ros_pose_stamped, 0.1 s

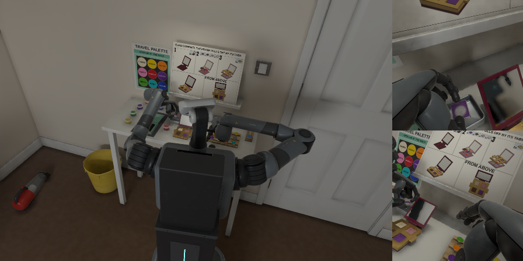R 509 -21 124, 39 32 -87, 92 -5 39, 96, tips 17 -13 121, 29 106 124, 6 107 124, -18 107 121. L 711 210 48, -18 -43 -88, -96 25 7, 13, tips 18 -25 108, 26 -65 109, 6 -44 66, -13 -42 59. Base. Camera -677 -51 1021, 79 7 -61, 13 -99 6
right_pose: {position: {x: 0.5087, y: -0.0212, z: 0.1242}, orientation: {x: 0.677, y: 0.689, z: 0.258, w: 0.027}}
right_gripper: {position: 0.0960}
right_thumb: {thumb_x: 0.0168, thumb_y: -0.0132, thumb_z: 0.1215}
right_index: {index_x: 0.0291, index_y: 0.1059, index_z: 0.1235}
right_middle: {middle_x: 0.0056, middle_y: 0.1070, middle_z: 0.1245}
right_ring: {ring_x: -0.0180, ring_y: 0.1068, ring_z: 0.1209}
left_pose: {position: {x: 0.7107, y: 0.2101, z: 0.0483}, orientation: {x: 0.599, y: -0.763, z: 0.117, w: 0.211}}
left_gripper: {position: 0.0127}
left_thumb: {thumb_x: 0.0179, thumb_y: -0.0255, thumb_z: 0.1083}
left_index: {index_x: 0.0256, index_y: -0.0654, index_z: 0.1089}
left_middle: {middle_x: 0.0056, middle_y: -0.0440, middle_z: 0.0662}
left_ring: {ring_x: -0.0134, ring_y: -0.0421, ring_z: 0.0587}
base: {forward: 0.0000, left: 0.0000, turn_left: 0.000}

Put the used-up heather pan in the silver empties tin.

right_pose: {position: {x: 0.5085, y: -0.0212, z: 0.1243}, orientation: {x: 0.677, y: 0.689, z: 0.258, w: 0.026}}
right_thumb: {thumb_x: 0.0167, thumb_y: -0.0133, thumb_z: 0.1214}
right_index: {index_x: 0.0295, index_y: 0.1060, index_z: 0.1235}
right_middle: {middle_x: 0.0056, middle_y: 0.1067, middle_z: 0.1244}
right_ring: {ring_x: -0.0182, ring_y: 0.1069, ring_z: 0.1207}
left_pose: {position: {x: 0.7135, y: 0.2083, z: 0.0463}, orientation: {x: 0.600, y: -0.763, z: 0.118, w: 0.208}}
left_gripper: {position: 0.0000}
left_thumb: {thumb_x: 0.0189, thumb_y: -0.0295, thumb_z: 0.1063}
left_index: {index_x: 0.0256, index_y: -0.0614, index_z: 0.1069}
left_middle: {middle_x: 0.0056, middle_y: -0.0440, middle_z: 0.0665}
left_ring: {ring_x: -0.0133, ring_y: -0.0421, ring_z: 0.0584}
base: {forward: 0.0001, left: 0.0000, turn_left: 0.000}
